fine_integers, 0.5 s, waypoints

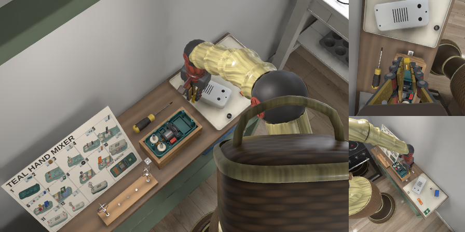R 543 66 207, 1 -1 -100, -79 -61 0, 12. Base. Camera -38 339 1439, 39 -13 -91, -33 -94 -1
54309,6648,20749,28180,-13782,236,1237,0,0,0

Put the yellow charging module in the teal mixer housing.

50219,19659,17739,26289,-17296,37,876,-12,-8,0
